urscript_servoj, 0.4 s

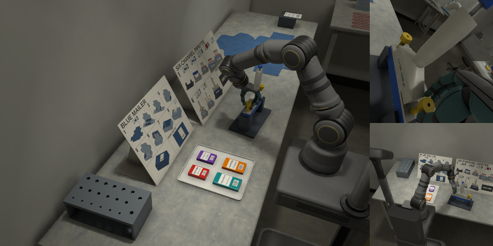R joints 13 32 -10 96 -24 78 138, 378 -219 149, 0 0 -100, -87 -49 0, 25, tips 12 21 104, 20 59 105, 4 58 104. Torso joints 574. Base. Camera 172 975 991, 30 -72 -63, -92 -39 2
servoj([0.2342, 0.5555, -0.1705, 1.6750, -0.4103, 1.3584, 2.4121])
rq_move(175)
set_thumb([0.012, 0.021, 0.104])
set_index([0.020, 0.059, 0.105])
set_middle([0.004, 0.058, 0.104])
set_torso([0.574])
set_base([0.000, 0.000, 0.0000])

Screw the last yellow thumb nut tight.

servoj([0.2018, 0.2176, -0.1579, 2.1801, -0.9350, 0.7319, 1.9279])
rq_move(172)
set_thumb([0.012, 0.020, 0.104])
set_index([0.020, 0.058, 0.105])
set_base([0.000, 0.000, 0.0001])
